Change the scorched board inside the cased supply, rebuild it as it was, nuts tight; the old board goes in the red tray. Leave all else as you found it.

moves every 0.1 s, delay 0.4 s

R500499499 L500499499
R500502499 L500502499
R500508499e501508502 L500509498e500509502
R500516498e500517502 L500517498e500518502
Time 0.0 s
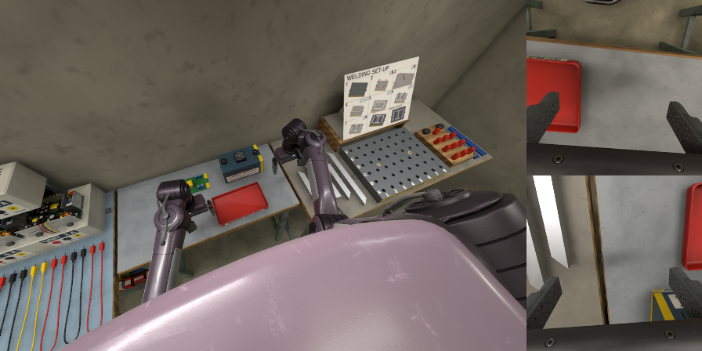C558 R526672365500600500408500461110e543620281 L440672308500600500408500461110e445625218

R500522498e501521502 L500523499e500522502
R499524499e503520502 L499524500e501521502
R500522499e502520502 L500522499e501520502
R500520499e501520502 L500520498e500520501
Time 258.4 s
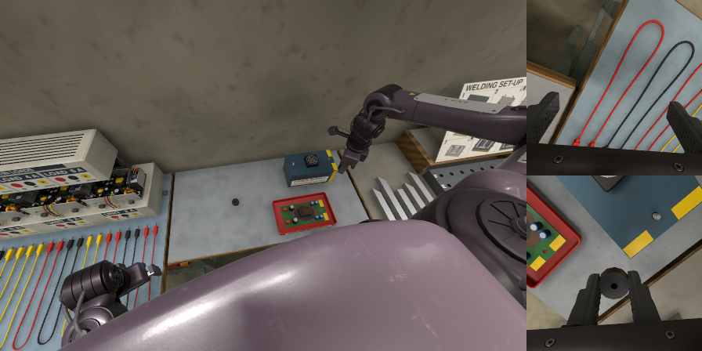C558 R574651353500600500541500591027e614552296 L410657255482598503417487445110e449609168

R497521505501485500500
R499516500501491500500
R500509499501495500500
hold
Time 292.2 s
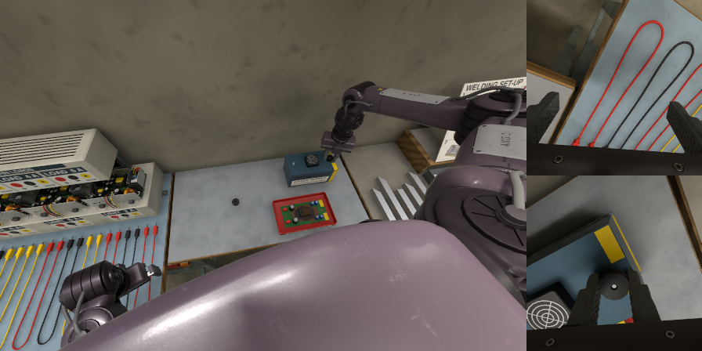C558 R569661368500600500595500469027e602558311 L411657255482598504417487445110e449609167

R500498499500518499500
R500498499500518499500
R500498499500518499500
R500498499500517500500
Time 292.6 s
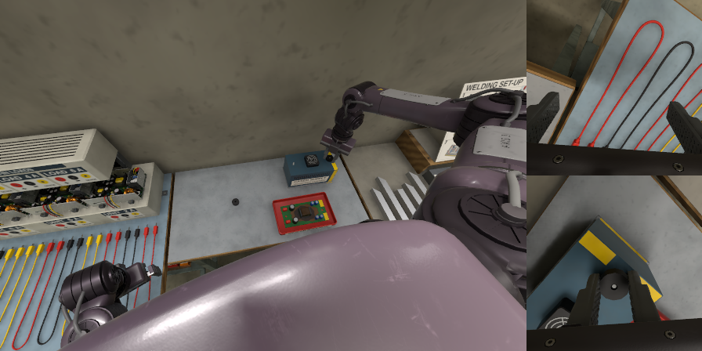C558 R569661368500600500582500443027e602559310 L411657255482598504417487445110e449609167

R500498499500517500500
R500498499500518499500
R500498499500520500500
R500498499500533500500
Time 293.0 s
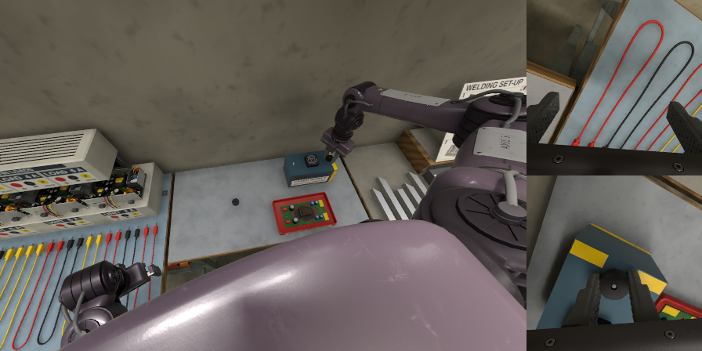C558 R569661368500600500563500422027e602560310 L411657255482598504417487445110e449609167

R500498499500546500500e498500502
R500498499500552500500
R500498499500554500500
R500498499500555500500
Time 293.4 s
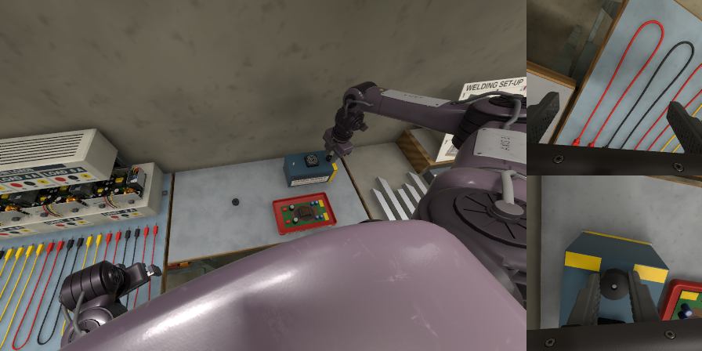C558 R569661368500600500536500407027e602561310 L411657255482598504417487445110e449609167

R500498499500554500500
R500498499500554500500
R500498499500553500500
R500498499500544500500
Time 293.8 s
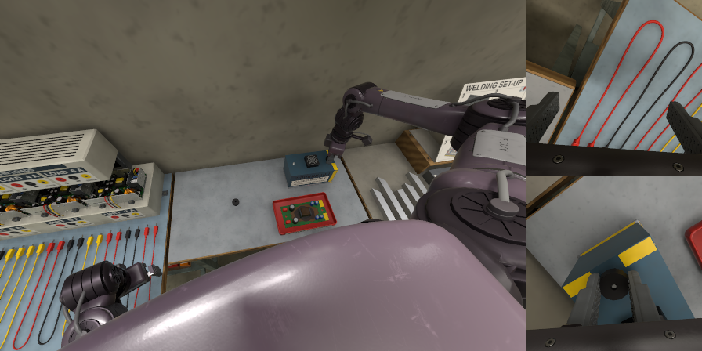C558 R569661368500600500459500409027e602562310 L411657255482598504417487445110e449609167

R500499499500535500500
R500499499500531500500e499499501
R500499499500528500500
R500499499500521500500
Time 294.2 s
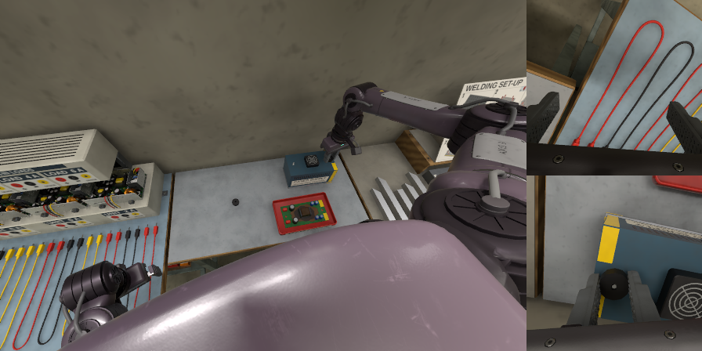C558 R569661368500600500406500465027e602564309 L411657255482598504417487445110e449609167

R500499499500515500500
R500499499500512500500
R500499499500497500500
hold
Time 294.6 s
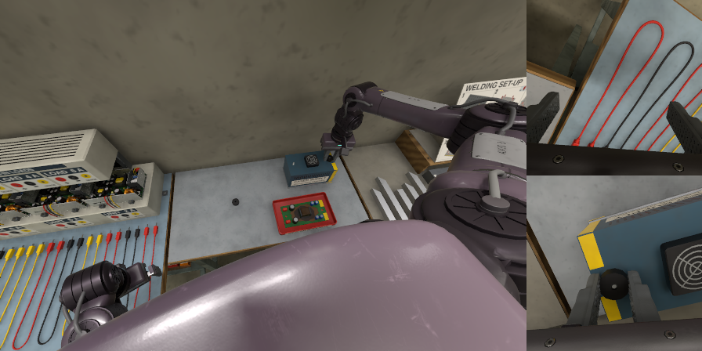C558 R569661369500600500400500508027e602564309 L411657255482598504417487445110e449609168

hold
hold
hold
R500499499500499500519
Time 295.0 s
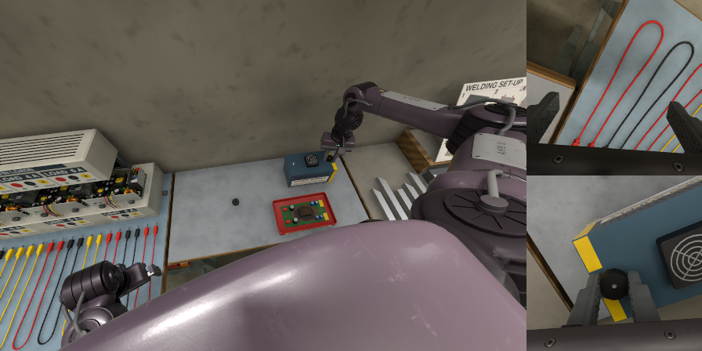C558 R569661369500600500401500514027e602564309 L411657255482598504417487445110e449609168

hold
hold
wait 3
R498496498
R499488498
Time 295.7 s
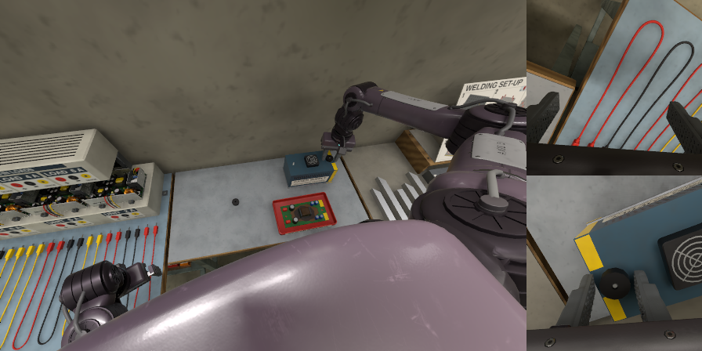C558 R569661369500600500401500513046e602564309 L411657255482598504417487445110e449609168

R498477498501495500500
R493465496500479500500
R485460493500465500500
R471470487500460500500
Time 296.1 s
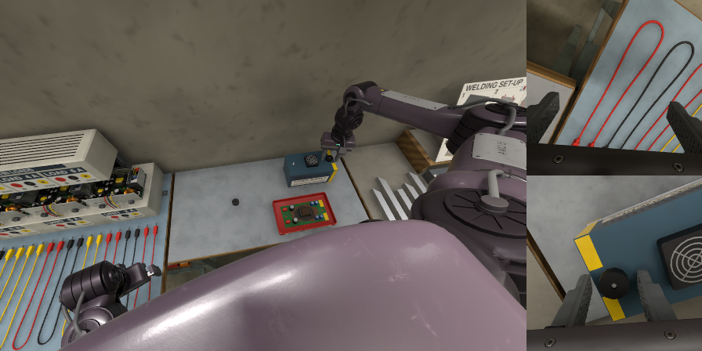C558 R569660368500600500401500512046e602564309 L410657255482598504417487445110e449609167

R459485483500459500500e492496509
R454499481500459500500e486495515
R454507481500459500500e482498517
R454510480500459500500e480502517
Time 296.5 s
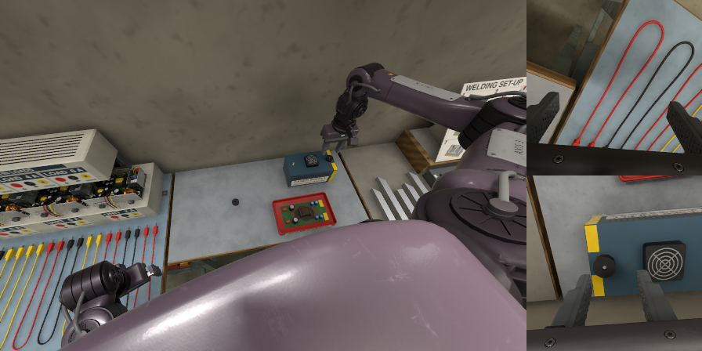C558 R564646367500600500403500476046e604560308 L410657255482598504417487445110e449609167

R454511480500459500500e476501519
R454510480500459500500e473499520
R454509480500459500500
R455510480500459500500
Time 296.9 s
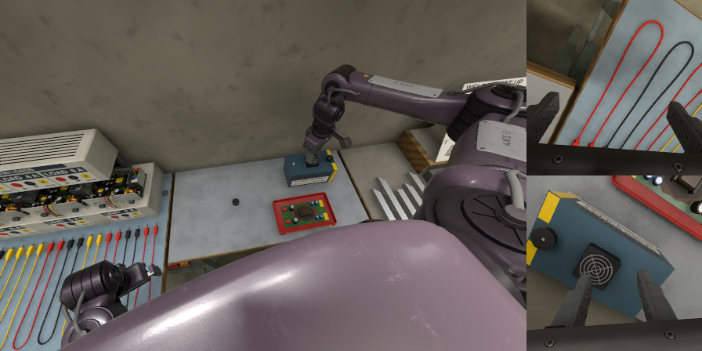C558 R544646359500600500436500423046e600558313 L411657255482598504417487445110e449609168

R455510480500459500500
R454510481500459500500
R454510481500459500500e460503515
R454510481500459500500
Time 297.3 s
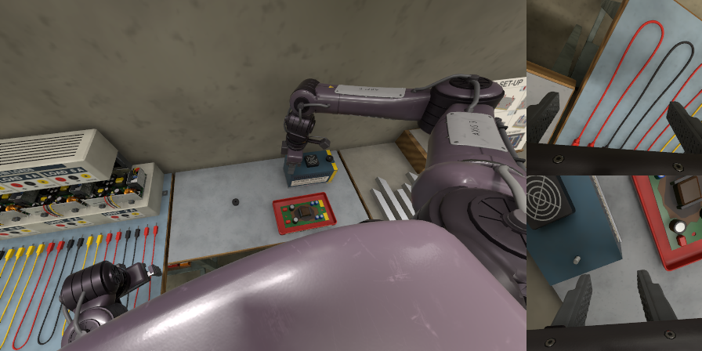C558 R524651351500600500493500400046e589559321 L411657255482598504417487445110e449609167

R454509481500459501500
R455510480500459501500
R456511480500459500500
R456511481500459500500
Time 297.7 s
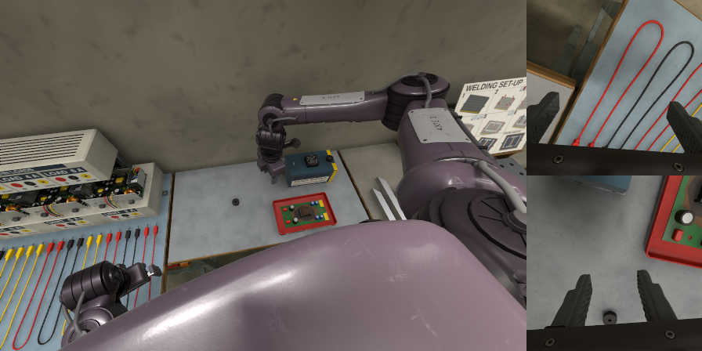C558 R504656343501600500554500416046e573561327 L411657255482598504417487445110e449609167

R459514483500460500500
R469520487500465501500
R482524491500472501500
R493521496501481501500
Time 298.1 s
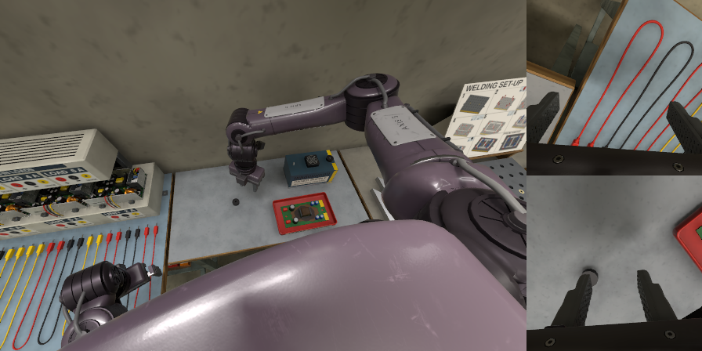C558 R484661335500600500593500463046e554563331 L411657255482598504417487445110e450609167

R499514499501488501500
R501506499
R501501499500499500500
hold
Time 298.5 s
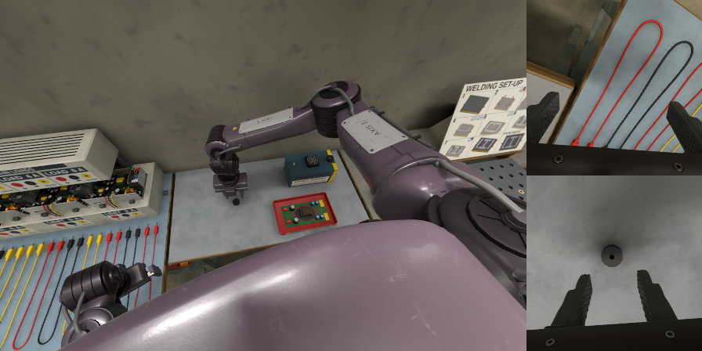C558 R473670330500600500599500511046e539566329 L411657255482598504417487445110e450609167

hold
R501499500
hold
R502499501
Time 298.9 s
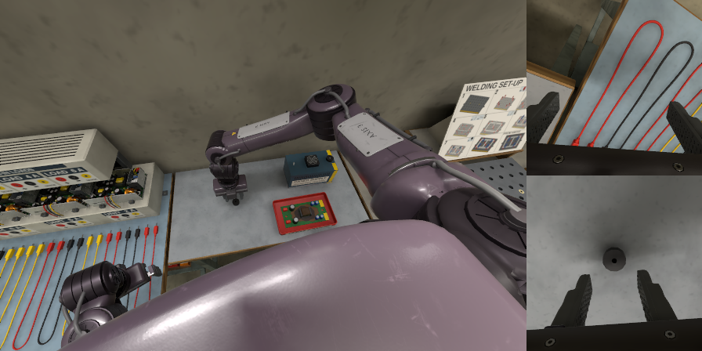C558 R472673330500600500598500519046e537568329 L411657255482598504417487445110e450609167

R503500501
hold
hold
hold
R499510501
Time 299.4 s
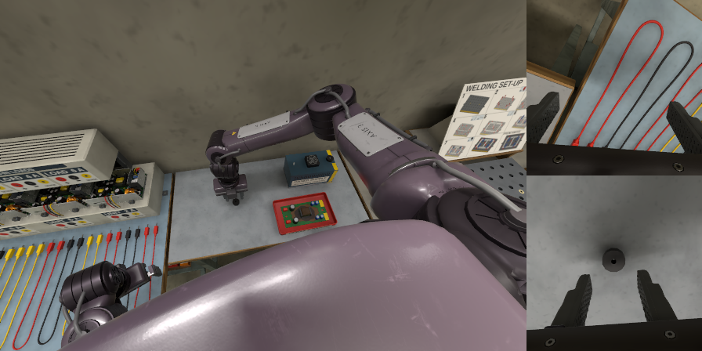C558 R472673330500600500598500518046e537568329 L411657255482598504417487445110e450609167

R498521503
R499525502
R500522500
R501518499
R501512499
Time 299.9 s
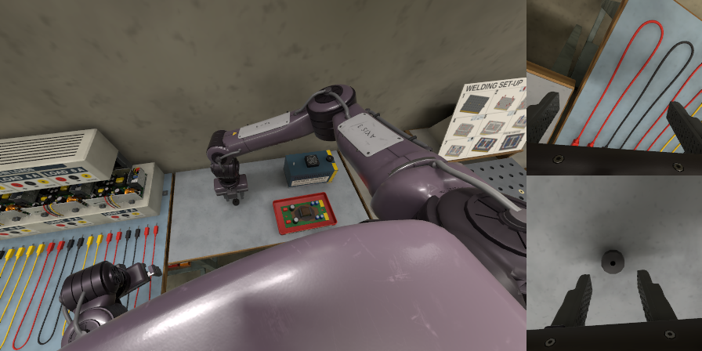C558 R472675331500600500598500518046e537569329 L411657255482598504417487445110e450609167

R501506499
hold
hold
hold
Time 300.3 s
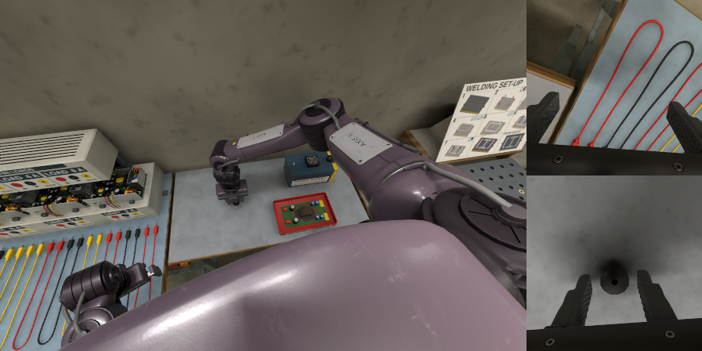C558 R472685331500600500598500518046e534574326 L411657255482598504417487445110e450609167

R501499500500500500474
hold
R501499499
hold
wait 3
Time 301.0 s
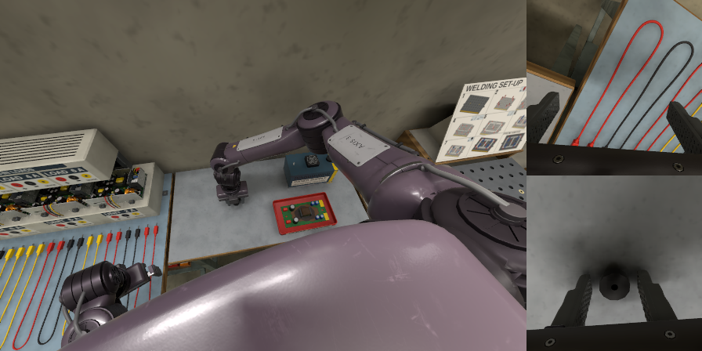C558 R472686331500600500598500518046e533575326 L411657255482598504417487445110e450609167

hold
R501496499
R501491499
R504480501500493500500
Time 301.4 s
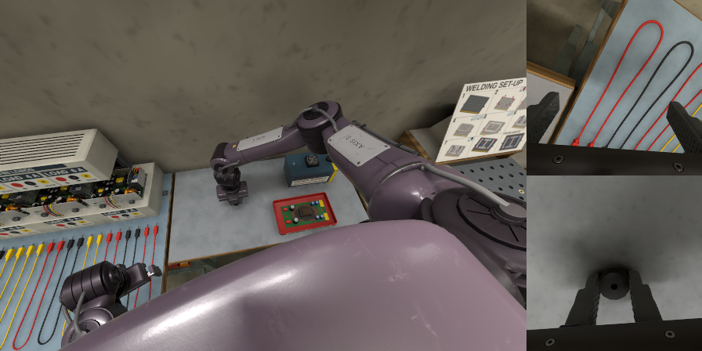C558 R472686331500600500598500518029e533575326 L411657255482598504417487445110e450609167

R509468504500481500500
R520464510500473500500
R531469515499469500500
R539476519499468500500
R541479521500468500500
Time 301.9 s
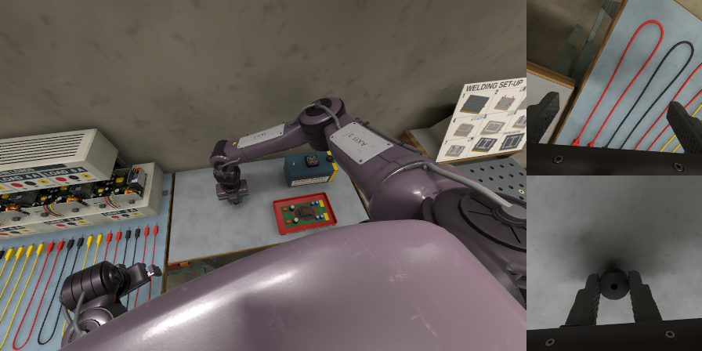C558 R473682331500600500597500522029e535573327 L411657255482598504417487445110e450609167

R541480521500468500500
R541480521500468500500e531474500
R541480521500467500500e529474497
R541480521500467499500
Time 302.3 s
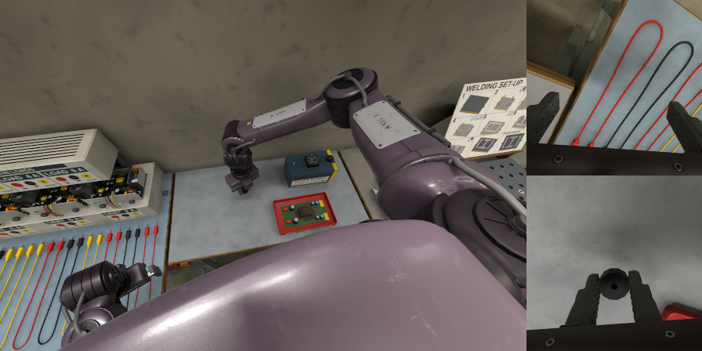C558 R484669338500600500578500563029e547560332 L411657255482598504417487445110e450609167

R541480521500468499500e532484493
R541479521500468500500e533491491
R541481520500468500500e534495489
R540483520500468500500e528494489
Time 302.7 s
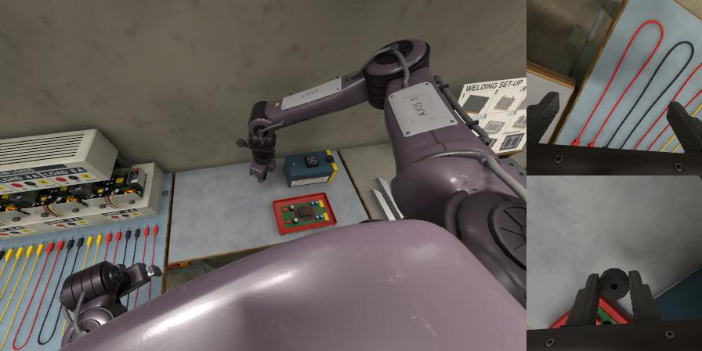C558 R502660347499600500539500592029e562548331 L411657255482598504417487445110e450609167

R535492517500471499500e519500492
R524506513500476499500e509508497
R513516507500482499500
R505515503501489500500
